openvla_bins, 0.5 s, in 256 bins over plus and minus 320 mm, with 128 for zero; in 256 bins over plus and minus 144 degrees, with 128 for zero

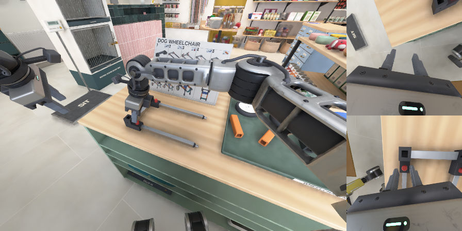R -151 4 486, -27 68 69, 13 -68 72, 30. L -358 -38 382, -5 40 91, 52 79 -32, 44. Base. Head -7 43. Camera 407, 0 -73 -69

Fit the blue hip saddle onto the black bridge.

170 120 120 126 133 125 68 128 128 128 128 128 128 103 128 128 128 128 128
